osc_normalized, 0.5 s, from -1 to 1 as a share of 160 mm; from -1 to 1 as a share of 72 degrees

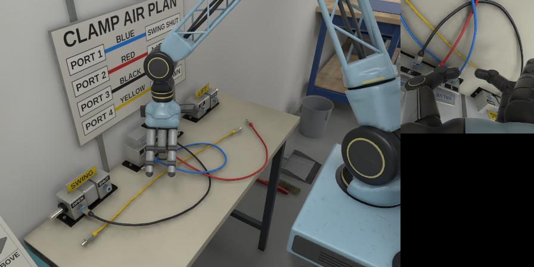R 609 104 85, -6 11 -99, -53 84 12, 30, tips 0 -28 158, 30 125 157, 0 26 160, -30 121 160. Camera 90 716 726, 44 -68 -58, -84 -54 0

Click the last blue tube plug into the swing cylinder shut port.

[-0.065, -0.774, -0.036, -0.010, -0.015, 0.204, 0.60, 0.000, 0.000, 0.000, 0.000, 0.000, 0.000, 0.000, 0.000, 0.000, 0.000, -0.010, 0.009]
